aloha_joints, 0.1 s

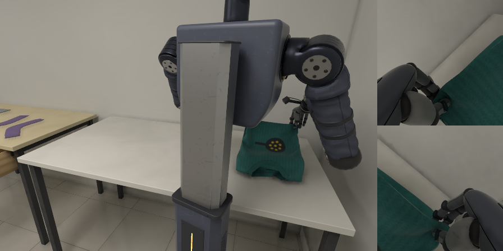R joints 17 22 -18 109 24 -73 7, 555 -165 174, 12 5 -99, 93 33 13, 2, tips 13 42 122, 26 57 126, 4 61 127, -13 52 122, -28 53 110. L joints 43 24 -70 114 5 -94 75, 497 41 174, 13 1 -99, -99 -7 -13, 0, tips 21 -46 121, 15 -62 126, 3 -57 125, -13 -52 122, -27 -55 109. Torso joints 817. Base. Camera -588 -246 539, 80 50 -34, 54 -84 1
[0.750, 0.413, -1.225, 1.988, 0.095, -1.636, 1.301, 0.00, 0.021, -0.046, 0.121, 0.015, -0.062, 0.126, 0.003, -0.057, 0.125, -0.013, -0.052, 0.122, -0.027, -0.055, 0.109, 0.305, 0.382, -0.322, 1.910, 0.420, -1.274, 0.116, 0.02, 0.013, 0.042, 0.122, 0.026, 0.057, 0.126, 0.004, 0.061, 0.127, -0.013, 0.052, 0.122, -0.028, 0.053, 0.110, 0.817, 0.000, 0.000, 0.000]

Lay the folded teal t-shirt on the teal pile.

[0.754, 0.414, -1.205, 1.930, 0.133, -1.588, 1.278, 0.00, 0.020, -0.071, 0.106, 0.020, -0.039, 0.117, 0.004, -0.047, 0.120, -0.013, -0.052, 0.122, -0.028, -0.055, 0.109, 0.344, 0.360, -0.346, 1.840, 0.409, -1.270, 0.106, 0.00, 0.020, 0.074, 0.105, 0.020, 0.037, 0.116, 0.005, 0.045, 0.120, -0.013, 0.051, 0.121, -0.027, 0.052, 0.110, 0.817, 0.000, 0.000, 0.000]
